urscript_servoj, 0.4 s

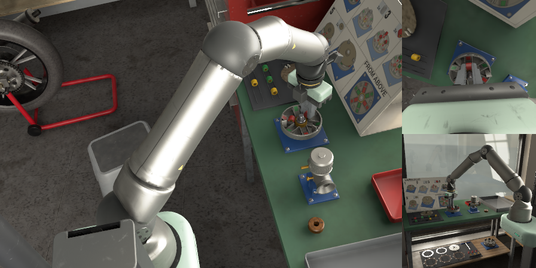R joints 64 44 14 91 -13 47 14, 371 -467 60, 0 0 -100, -86 -51 0, 13. Torso joints 492. Base. Camera -432 -190 1042, 63 2 -78, -14 -98 -14
servoj([1.1232, 0.7648, 0.2402, 1.5888, -0.2220, 0.8140, 0.2374])
rq_move(225)
set_torso([0.492])
set_base([0.000, 0.000, 0.0000])

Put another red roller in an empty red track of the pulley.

servoj([1.1213, 0.7714, 0.2377, 1.5909, -0.2232, 0.8052, 0.2387])
rq_move(255)
set_base([0.000, 0.000, 0.0001])
